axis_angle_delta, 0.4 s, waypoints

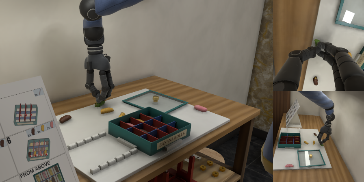R 917 -103 46, -14 -3 -99, -97 -17 14, 0, tips 0 -4 173, 15 5 175, -15 5 175. Base. Camera -30 718 533, 63 -69 -34, -72 -69 5

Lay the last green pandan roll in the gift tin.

position: -4.3 -0.5 6.0; rotation: -0.11 -0.04 -0.99 21.2; gripper: 0.1; thumb: 0.0 0.4 -0.2; index: 0.0 -0.4 -0.2; middle: 0.0 -0.5 -0.2
base: 0.0 0.0 0.0
